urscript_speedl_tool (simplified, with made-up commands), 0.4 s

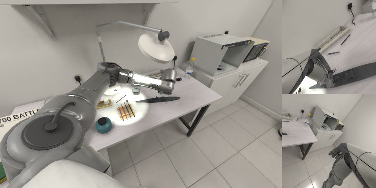R 558 273 196, 0 100 0, 57 0 82, 104, tips 9 -10 133, 25 112 135, 7 113 135, -11 113 131. L 138 534 630, -1 100 -1, 36 -1 -93, 0, tips 18 -39 123, 19 -62 124, 7 -47 74, -11 -44 66. Base. Head 34 41. Camera 629, 0 66 75, 100 0 0

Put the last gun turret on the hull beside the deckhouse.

right: speedl(in_tool([-0.002, 0.000, 0.001, 0.00, 0.00, 0.00]), a=5)
right: rq_move(0)
right: set_thumb([0.000, 0.000, 0.000])
right: set_index([0.000, 0.000, 0.000])
right: set_middle([0.000, 0.000, 0.000])
right: set_ring([0.000, 0.000, 0.000])
left: speedl(in_tool([0.189, 0.048, 0.089, 0.01, -0.01, 0.38]), a=5)
left: rq_move(255)
left: set_thumb([0.000, 0.000, 0.000])
left: set_index([0.000, 0.000, 0.000])
left: set_middle([0.000, 0.000, 0.000])
left: set_ring([0.000, 0.000, 0.000])
set_base([0.000, 0.000, 0.000])
set_head([0.00, 0.00])
